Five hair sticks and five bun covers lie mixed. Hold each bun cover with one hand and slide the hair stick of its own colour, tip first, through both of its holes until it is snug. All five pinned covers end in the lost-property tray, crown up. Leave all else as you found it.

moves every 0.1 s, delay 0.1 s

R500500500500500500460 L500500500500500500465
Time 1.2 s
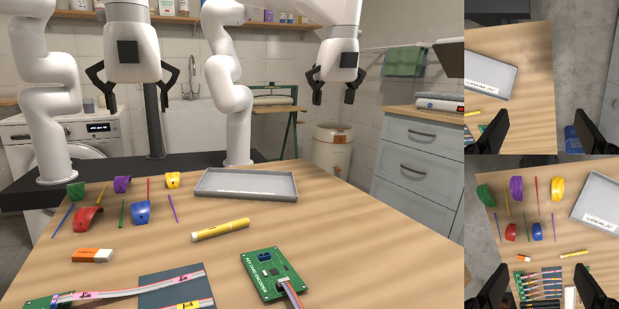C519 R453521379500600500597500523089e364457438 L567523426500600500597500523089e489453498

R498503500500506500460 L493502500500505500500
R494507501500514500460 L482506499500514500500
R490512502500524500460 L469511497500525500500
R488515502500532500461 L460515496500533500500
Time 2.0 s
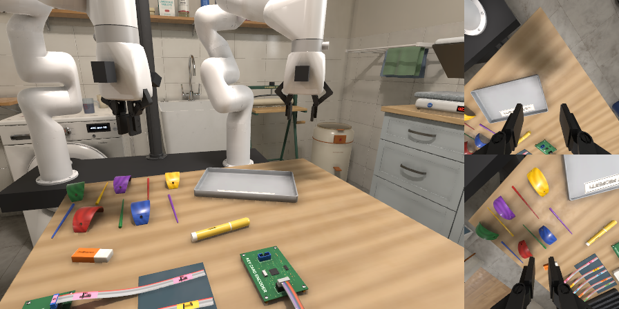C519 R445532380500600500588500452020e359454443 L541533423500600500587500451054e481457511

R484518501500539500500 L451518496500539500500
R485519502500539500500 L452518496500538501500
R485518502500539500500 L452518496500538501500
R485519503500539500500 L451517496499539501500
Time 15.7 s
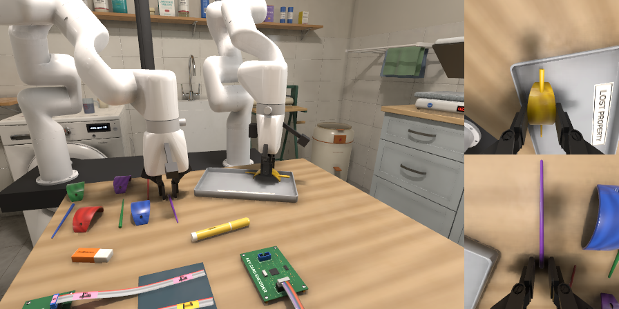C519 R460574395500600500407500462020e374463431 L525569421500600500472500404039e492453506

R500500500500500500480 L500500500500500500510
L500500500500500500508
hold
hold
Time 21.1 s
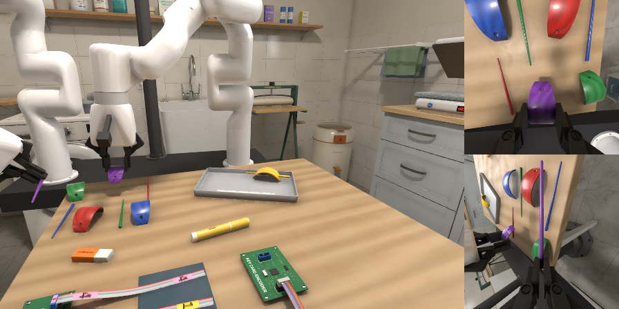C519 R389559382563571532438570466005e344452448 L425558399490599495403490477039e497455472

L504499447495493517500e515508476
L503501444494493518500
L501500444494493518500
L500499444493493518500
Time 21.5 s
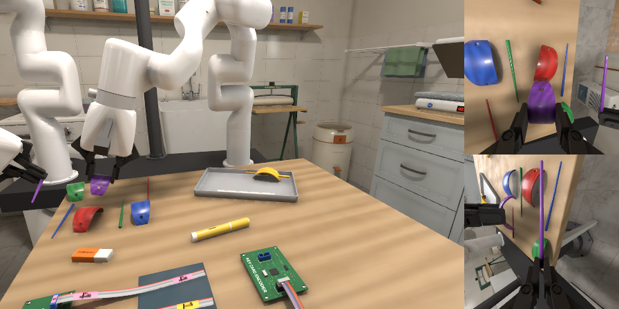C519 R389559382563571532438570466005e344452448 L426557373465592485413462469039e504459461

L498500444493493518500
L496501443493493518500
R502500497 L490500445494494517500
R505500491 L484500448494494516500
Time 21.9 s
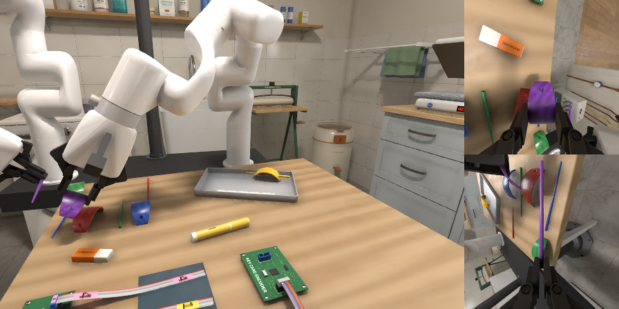C519 R389559382563571532438570466005e344452448 L425557353448582475425442467039e510469446

R507500486 L484500455495494514500
R508500485 L485501465496495511500
R506500490 L490500478497497507500
R503500495 L494501491
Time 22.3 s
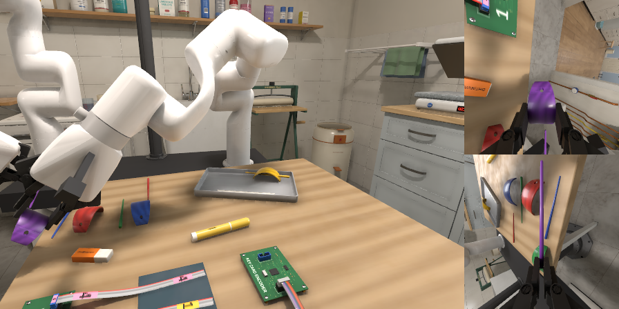C519 R392559376562571533438571466005e345453443 L420557338438571467437430466039e511480436

hold
hold
hold
hold
R503501493500499499500
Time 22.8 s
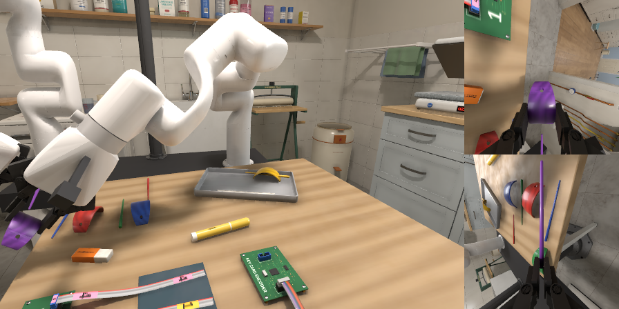C519 R392559376563571532438570466005e345453443 L419557337438571466438429466039e511481436

R506501487
R507501486500499500500
R506500489
R506500489499500500500
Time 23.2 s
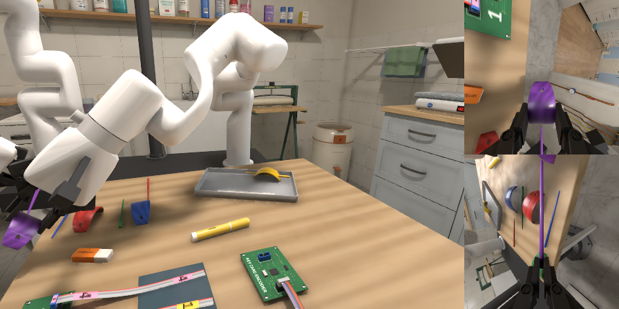C519 R395559371563571533438571465005e347454438 L419557338438571466438429466039e511481436

R507500488
R509500484
R511500480
R511500479
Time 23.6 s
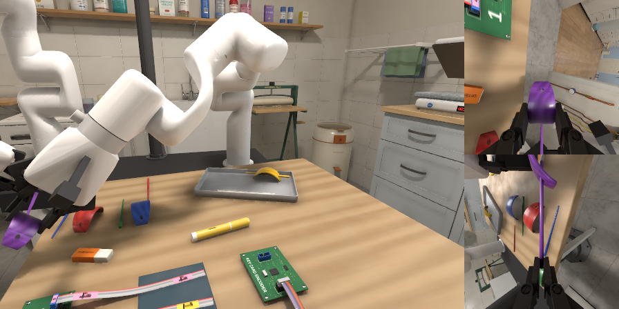C519 R399559364563571533439571465005e348456432 L419557337438571466438429466039e511481436

R511499479
R510500482
R509500484e508506488
R509500484
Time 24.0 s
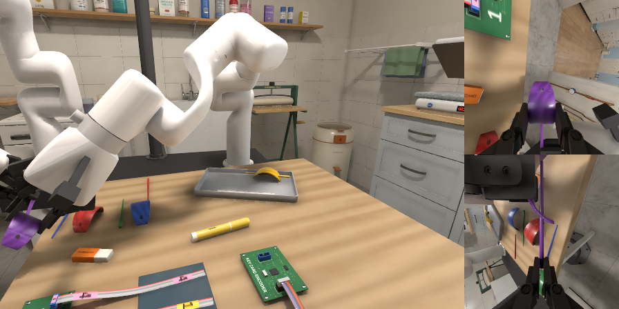C519 R403559357563571533439571465005e351458426 L419557337438571466438429466039e511481436

R510499482
R510500482
R509500484 L500500500
R507500486
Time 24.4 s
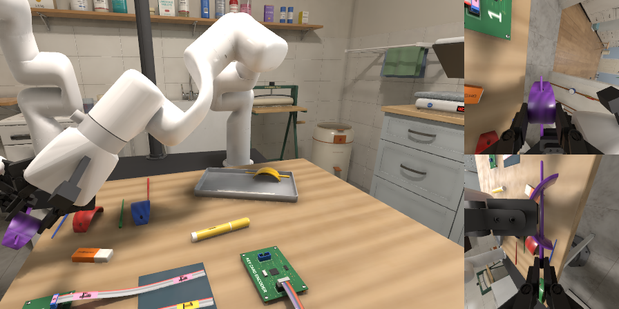C519 R407559349563571533438571465005e353461421 L419557337438571466438429466039e511481436

R506500489
hold
hold
hold
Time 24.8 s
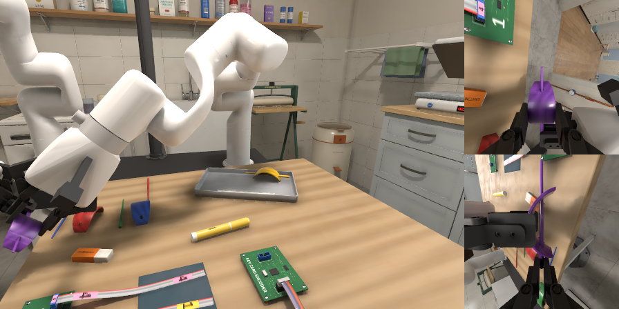C519 R408559347563571533439571465005e354462418 L420557336439571465438429466039e511481436

hold
R497499503
R495499507499500500514
R495499507
R498500504500500500500
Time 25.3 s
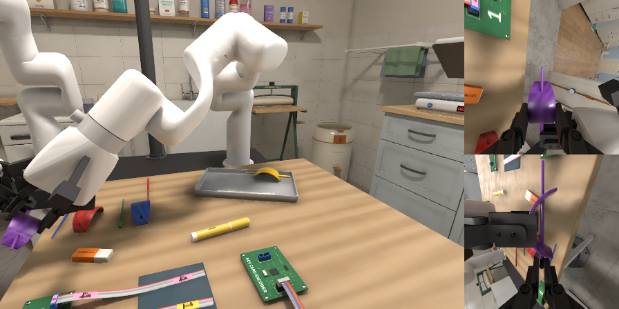C519 R407558349563571533439570464019e353461420 L419557338438571466438429466039e511481436

hold
R499499500
R493493500500500501500 L502499502
R489487504499501503500 L507499504501499499500
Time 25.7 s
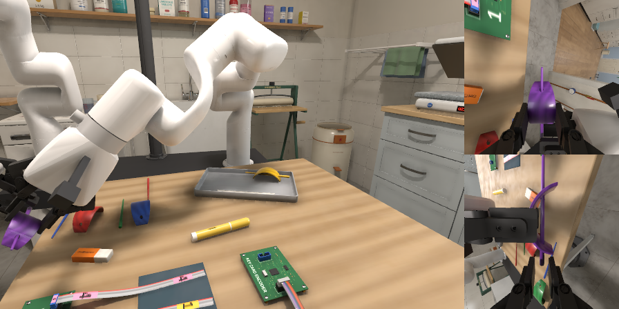C519 R406558350562571533438570465020e353461421 L419557338438571467438429466039e511480436

R498489518497502507500 L513499507502497498500
R513498537496502511500 L519500510503496497500
R524505547495502513500 L527501514505494496500
R522506546494504514500 L533500518506493495500
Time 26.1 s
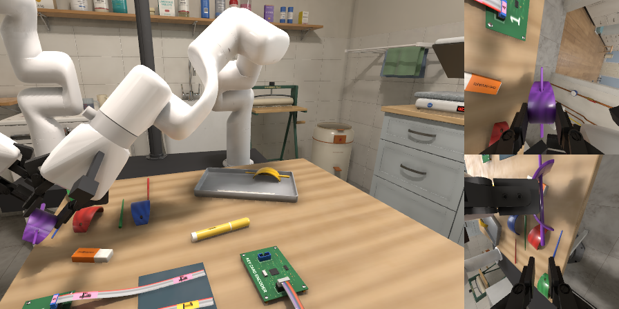C519 R409556362553580527429560463020e351455435 L427557342443574466438433459039e512475441

R523507547494504514500 L538499523507492494500
R525507547494503514500 L544500526508491494500e507475531
R524507547495503514500 L548500526509490493500e506476534
R524506546495503514500 L550500528510491493500e501477536
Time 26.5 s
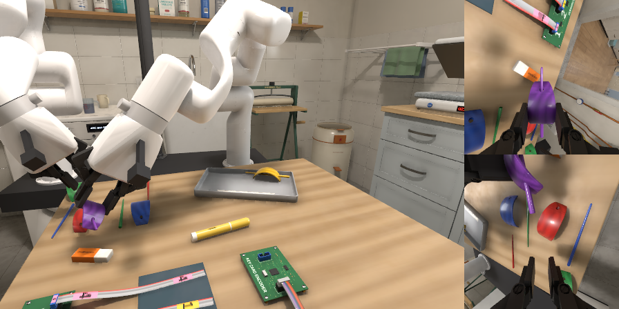C519 R419559383535592517415539464020e348452450 L447557353455583468439445442039e515464454

R523506547494503514500 L548499529509491493500e495478537
R524506546494503513500 L549500528509490493500
R524506547495503513500 L549501528510490493500
R524506546495503513500 L550500528510490493500
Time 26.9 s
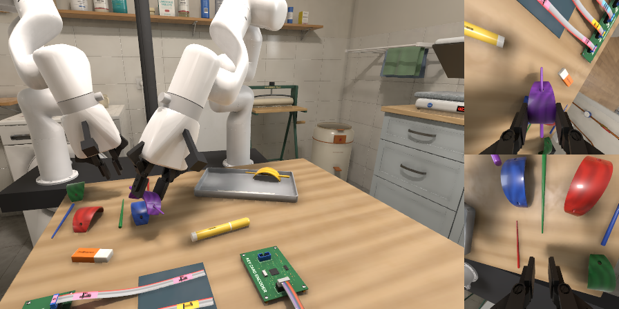C519 R428561400520598509409522465020e347452457 L465557364466590472443457430039e511456469

R522506544495503513500 L549501529510490493500
R520505540495503512500 L548501528509490492500
R517504532496503510500 L549502528509490492500
R513503524497502507500 L550502529509490493500
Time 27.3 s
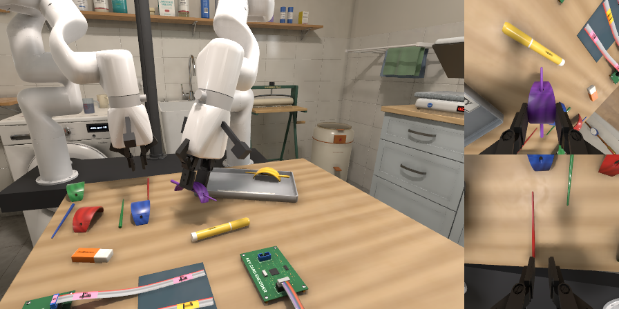C519 R436563417503600501405503468020e350452457 L485558376479596480451472417039e503453482

R506502512 L550502528510490493500
L548502528510490493500
L547502527509490493500
L545503526508491494500
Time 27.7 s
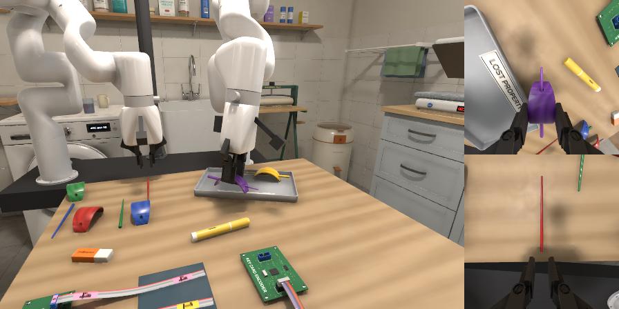C519 R438564420500600500405500469020e352452456 L505559388491599490462488408039e497452488

L539502522507492494500
L533501519507494495500
L525501515505495496500
L519501510504496497500
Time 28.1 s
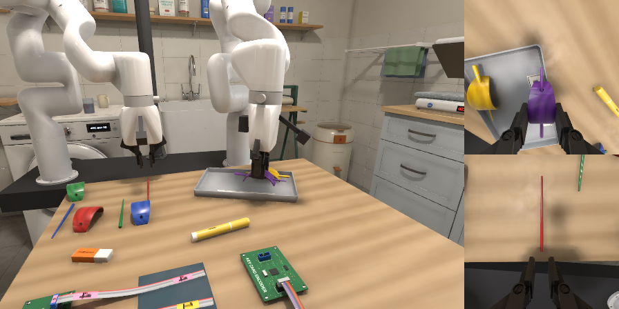C519 R438564420501600500405501469020e352452456 L519559396498600499471498404039e496452490

L510501506
hold
L500500500
hold
